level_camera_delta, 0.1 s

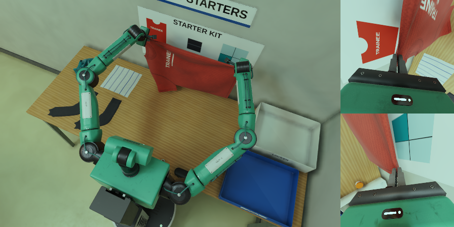R 453 1017 878, 25 74 63, 29 -67 68, 3. L -117 1019 1119, 27 75 61, -30 67 -68, 4. Base. Camera 2303, 2 88 48, 100 -3 0

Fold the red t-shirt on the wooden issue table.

R502466513510500496499 L503466513510499496499 B500500500
